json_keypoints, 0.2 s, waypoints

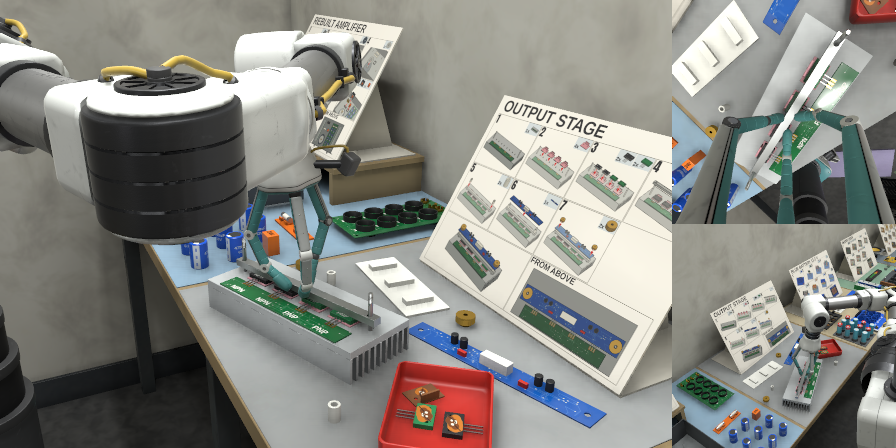R 385 -327 846, 13 0 -99, -98 -16 -13, 20, tips 0 -6 200, 16 15 197, -16 15 197. Base. Camera -59 -1003 1246, 55 75 -36, 80 -59 0
{"arm": {"points": [369.4, -327.0, 964.6, 404.5, -323.4, 848.1, 365.5, -329.8, 843.0], "thumb": [0.0, -5.6, 199.8], "index": [15.5, 15.1, 196.9], "middle": [-15.5, 15.1, 196.8]}, "base": [0.0, 0.0, 0.000]}

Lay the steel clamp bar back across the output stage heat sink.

{"arm": {"points": [368.9, -327.0, 964.9, 411.8, -322.1, 849.5, 357.0, -331.1, 842.3], "thumb": [0.0, -25.8, 199.3], "index": [25.6, 14.6, 198.9], "middle": [-25.6, 14.6, 198.8]}, "base": [0.0, -0.1, 0.000]}
